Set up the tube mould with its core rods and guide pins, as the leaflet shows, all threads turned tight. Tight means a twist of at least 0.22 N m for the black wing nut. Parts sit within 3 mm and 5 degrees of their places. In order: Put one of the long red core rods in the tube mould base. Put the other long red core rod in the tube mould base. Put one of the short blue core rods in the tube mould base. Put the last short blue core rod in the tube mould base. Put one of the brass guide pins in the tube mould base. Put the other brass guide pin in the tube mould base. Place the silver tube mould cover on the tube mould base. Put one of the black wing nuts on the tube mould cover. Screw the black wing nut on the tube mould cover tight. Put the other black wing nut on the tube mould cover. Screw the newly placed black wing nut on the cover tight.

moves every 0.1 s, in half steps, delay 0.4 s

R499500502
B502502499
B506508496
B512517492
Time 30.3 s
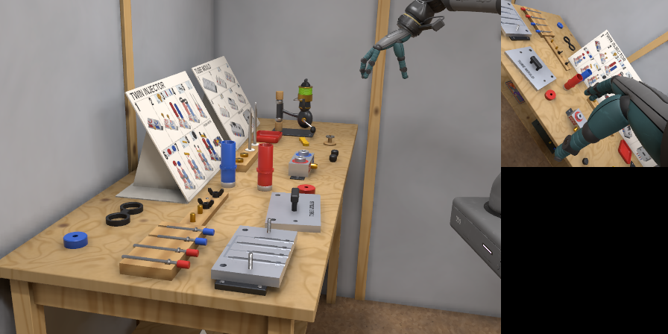C517 R586543590500600500400500499080t513490603i518589604m503590605e662507535

R495500496 B519527488
B525535484
B531541480
B535547477
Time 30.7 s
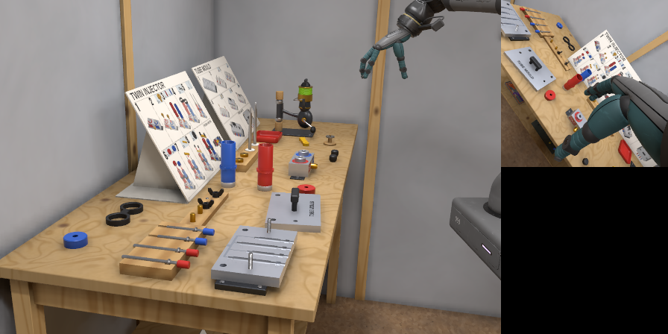C517 R585543589500600500400500500080t513490603i518589604m503590605e660507532

B539552475
B541556473
B543558472
B544559472
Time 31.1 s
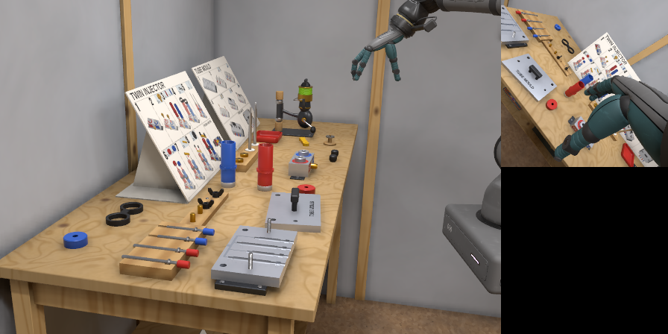C517 R576543577500600500400500505080t513490603i518589604m503590605e648507517

B544558472
B542556473
B539552475
B535547477
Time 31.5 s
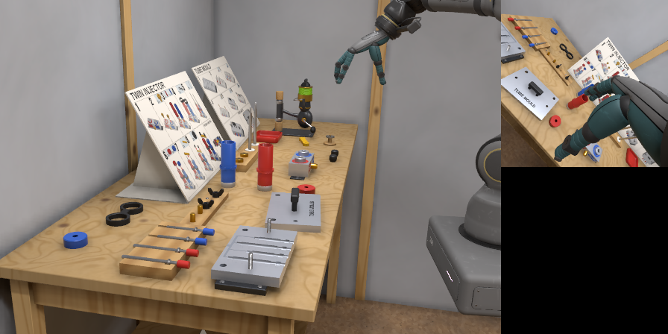C517 R562543561500600500401500512080t513490603i518589604m503590605e630507495

B531542480
B525535483
B520527487
B513518491
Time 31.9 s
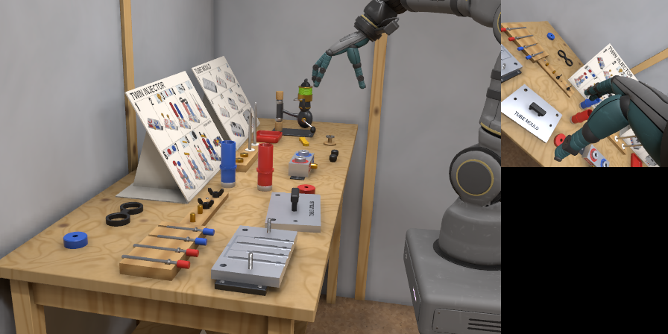C517 R548543547500600500402500519080t513490603i518589604m503590605e611507477

B507509496
hold
hold
hold
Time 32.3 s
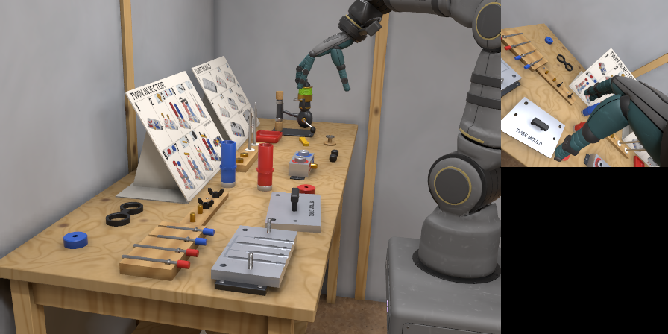C517 R539543540500600500403500523080t513490603i518589604m503590605e600507468

hold
hold
hold
Ri501500500
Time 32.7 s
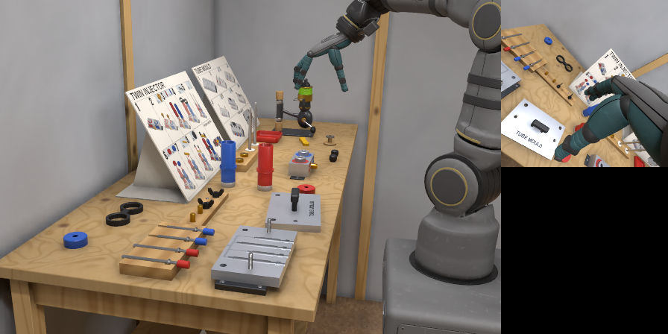C517 R539543540500600500403500524080t513490603i518589604m503590605e599507467

Rm501500500
Ri502500500m502500500
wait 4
R486512486501508498500t500501500i500497501m500499500
R471526472504520498500t500506501i500491501m500493500
R452544451507532498500t500511501i500486501m500488500
R441556440507540498500t500515501i500488500m500488500
R431562432507544498500t500513500i500490500m500488500
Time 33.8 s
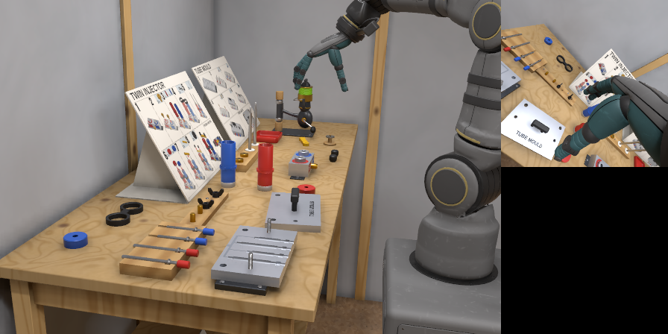C517 R539544539500600500403500524080t513490603i520588604m505590605e600507467

R430564431508546496500t500512500i500489500m500488500
R430564431508546496500t500512500i500489500m500488500
R431566429507546495500t500513500i500489500m500488500
R428566430505546497500t500511500m500488500
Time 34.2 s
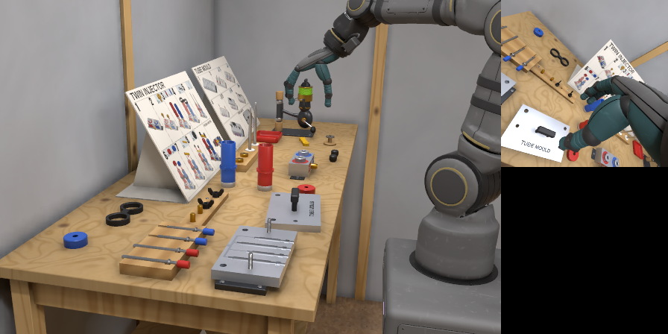C517 R530553530502600504411500545058t513504605i520574605m505576605e603509459

R428564430505548494500t500505500i500494500m500495500
R428566430505548494500t500503500i500496500m500495500e436496503
R431564432505546494500m500498499
R442552444504536495500t501511497i500494498m500494498
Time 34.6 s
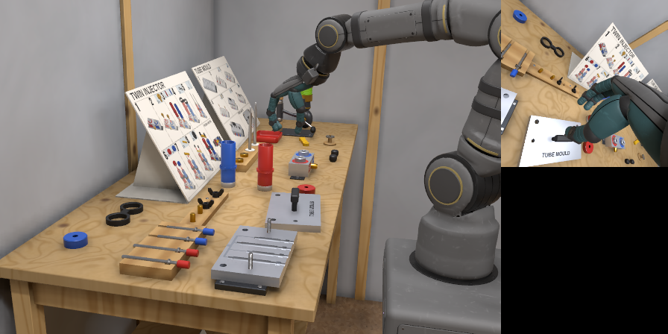C517 R518564518507599507427500568031t513518605i520561606m505562605e599509454

R458540456501526496500t500502499i500498499m500499499e459490587
R471526466500518497500t501509498i500495499m500496499e471492633
R471522472500516500500t499496501i500502501m500502501e466508677
R469518475502518501500e452522653
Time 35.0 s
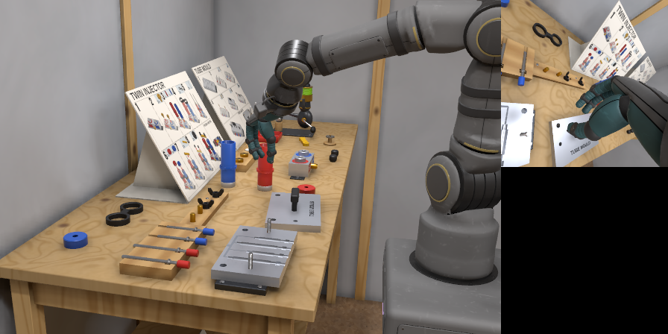C517 R506575506514599508448500586022t513522604i520556605m505557605e587508457

R458530466503524500500m500502501
R446546452504534495500
R436562439503540493500i500501500
R431568432502544491500
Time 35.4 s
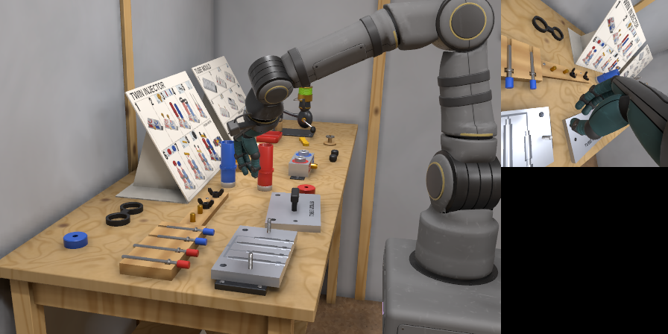C517 R501579501516599506458501591018t513524604i520555605m505556605e581509483

R431568429502546491500
R431566429502546491500
R432568431500546490500
R433566434499544492500e401608416
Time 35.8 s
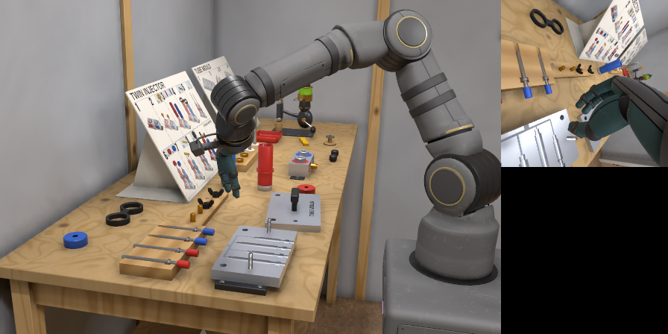C517 R491589491521598504480500598022t512522604i520556605m505557605e559520493

R441558440498540493500e424604409
R450544450500532497500
R469528468498520499500
R484512485500510500500
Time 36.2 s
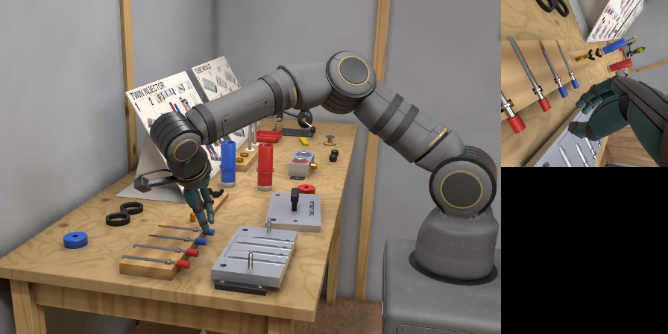C517 R479601479527596497509500600022t512522604i520557605m505557605e537539483

hold
R499498502
hold
hold
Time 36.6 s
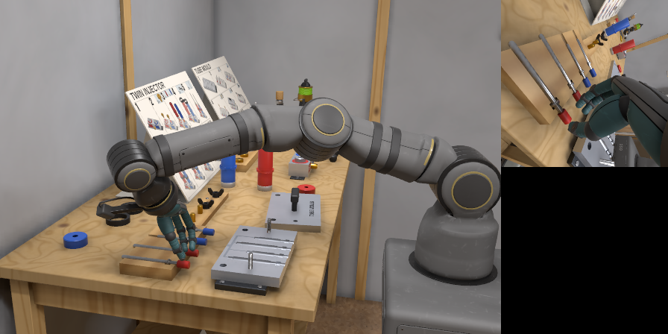C517 R472607472529595493524500597022t512522604i520557605m505557605e530553471

R500506503
R499518504
R499528504497500500500
R500528503
R502520501
hold
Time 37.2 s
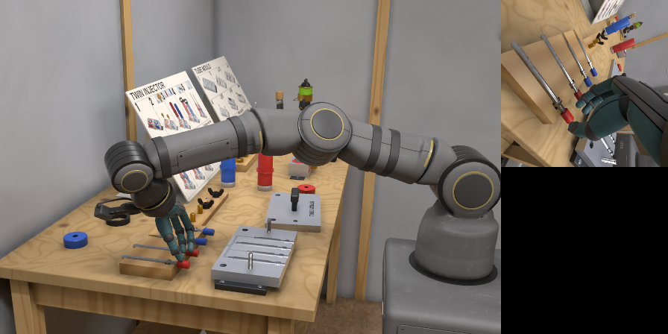C517 R472608472528596493524500597022t512522604i520557605m505557605e530553471

hold
hold
hold
hold
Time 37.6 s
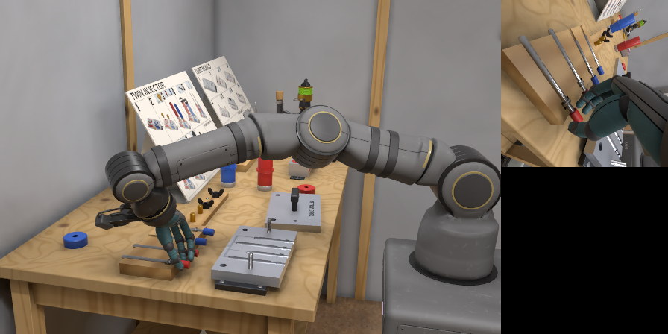C517 R472612472528596492524501597022t512522604i520557605m505557605e529555472

R500498503
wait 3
Rt500503500i500497500m500497500
Rt500505500i500495500m500496500
Rm500495500
R500500500t500504500i500495500m500495500
Rt500504500i500495500m500495500
Rt500499500i500495500m500495500
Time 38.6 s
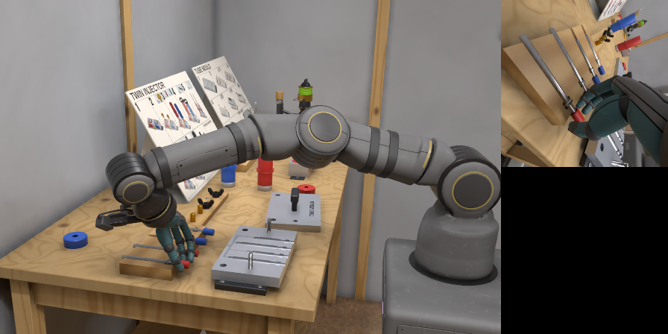C517 R472612472528596492524501597018t513524604i520555605m505554605e529555472

Rt500501500i500499500m500499500
Rt501510497i499496498m500497498
Rt502519494i499493497m500494497
Rt503522491i498491496m499492495
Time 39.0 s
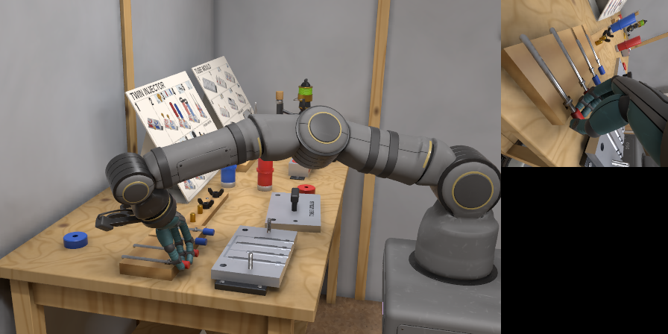C517 R472612472528596492524501597011t512526605i520550606m505550606e529555472

R500498503i498490496m499491495
R500494503t501514495i499492497m499493497
R502482501
R507462501
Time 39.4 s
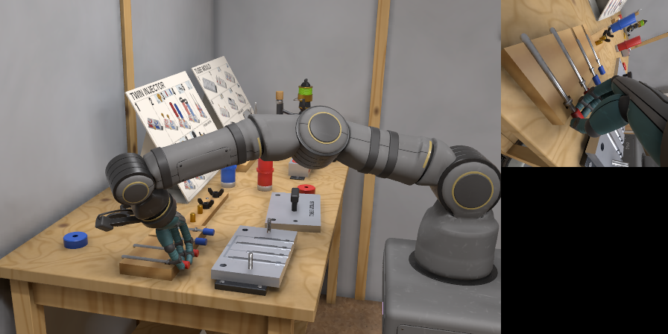C517 R472612472528596492524501597008t513528604i520549605m505549605e529555472

R518444499
R551434497502500501500e538410526
R585436493t502516494i498491497m500492497
R615450494500500503500t502518493i498490496m500491496
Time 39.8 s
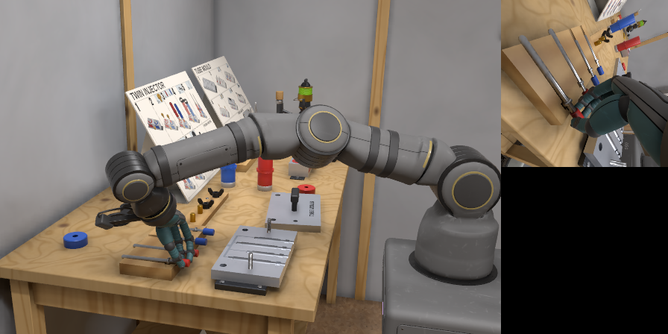C517 R472610472528596492524501597008t512528604i520549605m505549605e530553472

R629470493500500503500t503520492i498489496m500490496
R634488492
R636500491502502501500e588420514
R631512490
